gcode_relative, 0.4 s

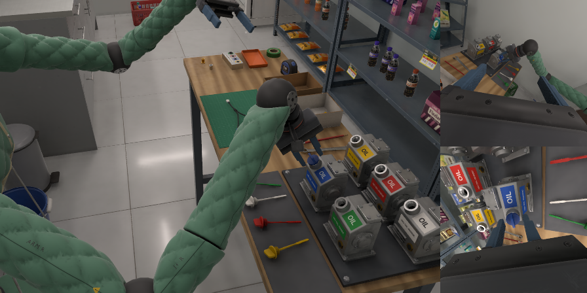R 932 -226 995, 50 0 -87, -87 -4 -50, 38. L 817 96 1218, 26 -92 -30, -88 -35 33, 110. Camera 537 -927 1630, 18 77 -62, 97 -23 0

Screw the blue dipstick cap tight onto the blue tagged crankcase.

T1 G91 G1 X0.1 Y-0.3 Z0.4 A-17.3 B4.8 C31.6 S37.8
T2 G91 G1 X0.1 Y-0.2 Z0.0
